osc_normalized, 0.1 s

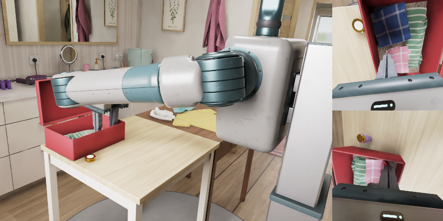R 717 -43 63, 5 6 -100, -100 -5 -5, 2. L 715 48 65, 6 -7 -100, 100 5 6, 3. Base. Camera -161 769 534, 55 -78 -30, -80 -59 7

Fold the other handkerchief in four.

[-0.012, -0.001, -0.024, 0.000, 0.012, 0.000, 1.00, -0.010, -0.001, -0.026, -0.003, 0.012, 0.000, 1.00, 0.000, 0.000, 0.000]
